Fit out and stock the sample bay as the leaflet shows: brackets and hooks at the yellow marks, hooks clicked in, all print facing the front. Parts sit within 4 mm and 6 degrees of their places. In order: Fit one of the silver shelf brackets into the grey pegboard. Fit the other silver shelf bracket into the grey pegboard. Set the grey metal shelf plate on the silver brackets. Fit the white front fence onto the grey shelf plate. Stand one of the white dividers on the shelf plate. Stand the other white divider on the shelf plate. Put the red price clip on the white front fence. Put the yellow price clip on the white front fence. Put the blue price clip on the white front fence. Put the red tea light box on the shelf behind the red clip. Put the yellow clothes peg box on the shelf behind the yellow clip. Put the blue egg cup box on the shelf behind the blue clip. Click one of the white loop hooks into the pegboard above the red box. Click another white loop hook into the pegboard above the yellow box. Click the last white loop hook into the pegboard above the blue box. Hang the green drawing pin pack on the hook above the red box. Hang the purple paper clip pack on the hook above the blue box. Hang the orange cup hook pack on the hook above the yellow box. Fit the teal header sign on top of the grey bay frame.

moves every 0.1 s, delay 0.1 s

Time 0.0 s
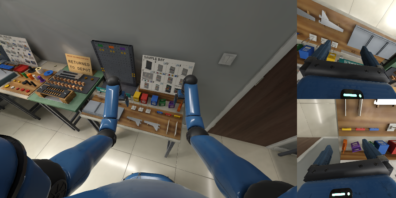C551 R563673377500600500400500509094e558631299 L449673377500600500400500509094e447638301

hold
R500497500 L500497500
R500490500e500491500 L500490500e500491500
R500481500e500482500 L500481500e500482500
R500477499e500478500 L500477499e500478500
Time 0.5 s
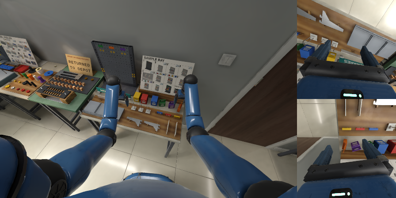C551 R563672377500600500400500509094e558632299 L449672377500600500400500509094e447639301

R500478499e500479500 L500478499e500479500
R500483499e500480499 L500483499e500480499
R500491500e500488499 L500491500e500488499
hold
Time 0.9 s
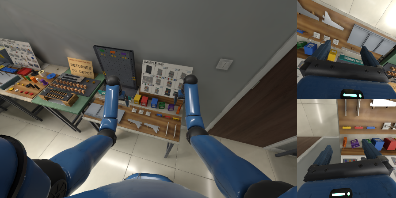C551 R563673377500600500400500509094e558632300 L449673377500600500400500509094e447639301

hold
hold
hold
R499499495
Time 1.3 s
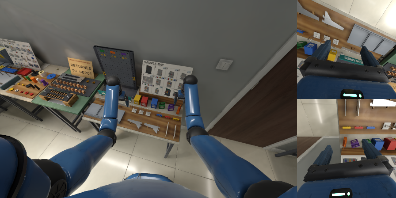C551 R563673377500600500400500509094e558631299 L449673377500600500400500509094e447638301

R499499489
R499500483
R498500479
R498500482
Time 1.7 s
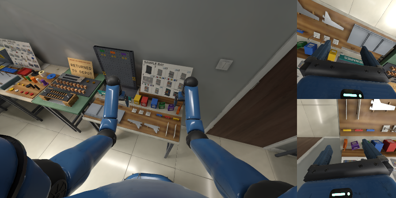C551 R563673373500600500400500509094e557634296 L449673377500600500400500509094e447638301

R499499487
R500499493
R500500498
hold
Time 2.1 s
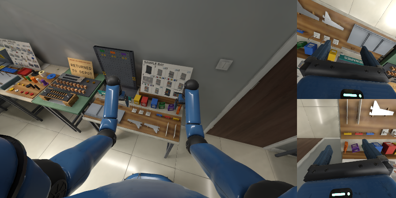C551 R562672367500600500400500509094e557638291 L449673377500600500400500509094e447638301

hold
hold
B502503500
B505509499
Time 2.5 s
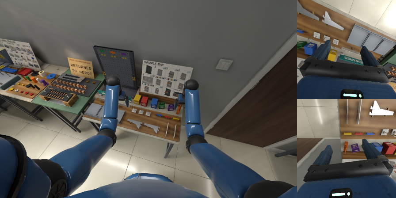C551 R562672367500600500400500509094e557638291 L449673377500600500400500509094e447638301

B510516498
B514523498
B517529498
B520534497
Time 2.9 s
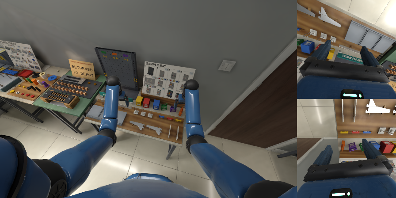C551 R562672367500600500400500509094e558638291 L449672377500600500400500509094e448638300

B523539497
B526544496
B528547495
B530550495
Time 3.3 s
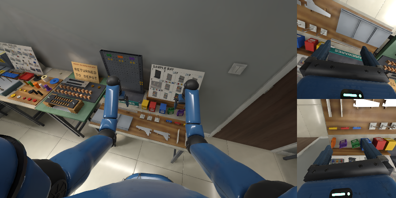C551 R562672367500600500400500509094e559638290 L449672377500600500400500509094e449638299

B531553496
B532555496
B533556495
B534556495
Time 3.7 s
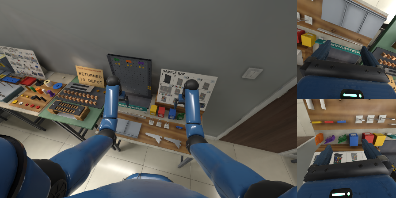C551 R562673367500600500400500509094e560638289 L449673377500600500400500509094e450638298

B533555495
B532553495
B530551495
B528548496
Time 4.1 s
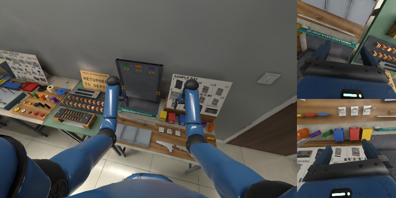C551 R562672367500600500400500509094e560638289 L449673377500600500400500509094e450638298

B526544496
B524539497
B521535497
B517530497
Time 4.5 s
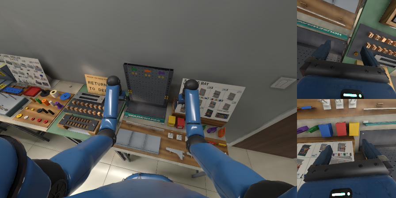C551 R562672367500600500400500509094e558638291 L450673377500600500400500509094e448638300

B514524498
B510517499
B506510499
hold
